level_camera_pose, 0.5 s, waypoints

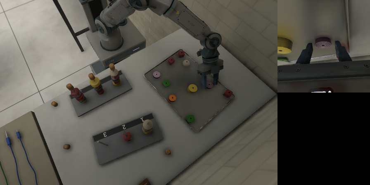R 356 690 345, 22 79 -56, 93 0 37, 54. Base. Camera 712, -1 92 40, 100 1 0
R589672336522579444593500537054 B500500500

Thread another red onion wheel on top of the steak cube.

R589673336522579444593500537043
